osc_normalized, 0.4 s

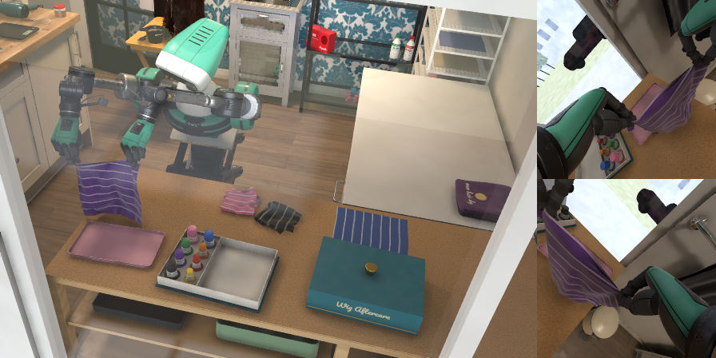R 707 -217 1020, 1 0 -100, 98 19 1, 0, tips 17 43 125, 25 49 125, 8 51 126, -10 43 56, -22 42 51. L 714 -13 1058, 0 -1 -100, -96 26 0, 0, tips 13 -45 125, 25 -48 125, 4 -49 126, -10 -43 56, -22 -42 51. Base. Camera 1950 591 1993, -80 -12 -59, -19 98 7

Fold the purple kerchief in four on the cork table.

[-0.070, 0.005, -0.094, -0.003, -0.022, -0.001, 1.00, 0.000, 0.000, 0.000, 0.000, 0.000, 0.000, 0.000, 0.000, 0.000, 0.000, 0.000, 0.000, 0.000, 0.000, 0.000, -0.072, 0.004, -0.091, 0.005, -0.020, 0.012, 1.00, 0.000, 0.000, 0.000, 0.000, 0.000, 0.000, 0.000, 0.000, 0.000, 0.000, 0.000, 0.000, 0.000, 0.000, 0.000, 0.000, 0.000, 0.000]
